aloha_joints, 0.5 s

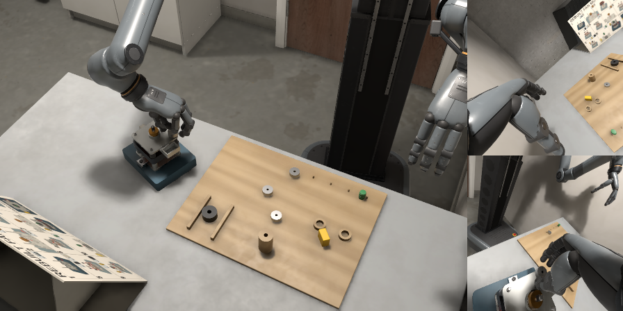R joints 9 78 -23 81 119 -81 -103, 416 -481 127, -1 3 -100, -4 100 3, 32, tips 16 23 124, 26 71 125, 6 71 125, -13 42 58. L joints 24 8 -24 123 10 -103 17, 522 61 316, 0 0 -100, -93 36 0, 96, tips 17 13 122, 29 -106 123, 6 -107 125, -18 -107 121. Torso joints 776. Base. Camera 1204 -129 1038, -62 -16 -77, -22 98 -3
[0.411, 0.135, -0.427, 2.152, 0.179, -1.798, 0.303, 1.00, 0.017, 0.013, 0.122, 0.029, -0.106, 0.123, 0.006, -0.107, 0.125, -0.018, -0.107, 0.121, 0.159, 1.357, -0.401, 1.407, 2.080, -1.411, -1.795, 0.33, 0.016, 0.023, 0.124, 0.026, 0.071, 0.125, 0.006, 0.071, 0.125, -0.013, 0.042, 0.058, 0.776, 0.000, 0.000, 0.000]

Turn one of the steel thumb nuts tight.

[0.410, 0.135, -0.427, 2.153, 0.179, -1.798, 0.303, 1.00, 0.017, 0.013, 0.122, 0.029, -0.106, 0.123, 0.006, -0.107, 0.125, -0.018, -0.107, 0.121, 0.296, 1.296, -0.472, 1.322, 2.053, -1.637, -1.976, 0.77, 0.016, 0.001, 0.123, 0.028, 0.093, 0.125, 0.006, 0.092, 0.124, -0.013, 0.040, 0.067, 0.776, 0.000, 0.000, 0.000]
